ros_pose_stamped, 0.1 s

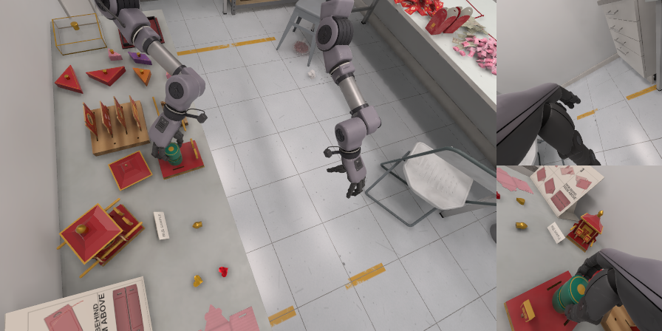R 203 -479 885, 0 0 -100, 26 -97 0, 47, tips 15 16 125, 23 77 126, 5 77 125, -11 41 60, -27 39 55. L 609 -14 814, 0 0 -100, -100 0 0, 96, tips 15 12 123, 26 -105 124, 5 -106 125, -16 -106 122, -40 -102 103. Base. Camera 609 -538 1570, -29 32 -90, 58 81 10
right_pose: {position: {x: 0.2031, y: -0.4789, z: 0.8845}, orientation: {x: -0.991, y: -0.132, z: 0.001, w: 0.001}}
right_gripper: {position: 0.0465}
right_thumb: {thumb_x: 0.0154, thumb_y: 0.0156, thumb_z: 0.1247}
right_index: {index_x: 0.0232, index_y: 0.0768, index_z: 0.1257}
right_middle: {middle_x: 0.0050, middle_y: 0.0774, middle_z: 0.1255}
right_ring: {ring_x: -0.0115, ring_y: 0.0406, ring_z: 0.0603}
right_little: {little_x: -0.0273, little_y: 0.0385, little_z: 0.0550}
left_pose: {position: {x: 0.6089, y: -0.0143, z: 0.8142}, orientation: {x: 0.707, y: -0.707, z: 0.000, w: 0.000}}
left_gripper: {position: 0.0960}
left_thumb: {thumb_x: 0.0150, thumb_y: 0.0120, thumb_z: 0.1231}
left_index: {index_x: 0.0259, index_y: -0.1054, index_z: 0.1244}
left_middle: {middle_x: 0.0050, middle_y: -0.1062, middle_z: 0.1253}
left_ring: {ring_x: -0.0161, ring_y: -0.1063, ring_z: 0.1217}
left_little: {little_x: -0.0397, little_y: -0.1020, little_z: 0.1032}
base: {forward: 0.0000, left: 0.0000, turn_left: 0.000}

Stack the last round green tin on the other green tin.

right_pose: {position: {x: 0.2038, y: -0.4794, z: 0.8765}, orientation: {x: -0.991, y: -0.132, z: 0.022, w: -0.006}}
right_gripper: {position: 0.0315}
right_thumb: {thumb_x: 0.0164, thumb_y: 0.0206, thumb_z: 0.1237}
right_index: {index_x: 0.0232, index_y: 0.0728, index_z: 0.1247}
right_middle: {middle_x: 0.0050, middle_y: 0.0735, middle_z: 0.1245}
right_ring: {ring_x: -0.0115, ring_y: 0.0416, ring_z: 0.0580}
right_little: {little_x: -0.0273, little_y: 0.0395, little_z: 0.0530}
left_pose: {position: {x: 0.6093, y: -0.0142, z: 0.8143}, orientation: {x: 0.707, y: -0.707, z: 0.000, w: 0.000}}
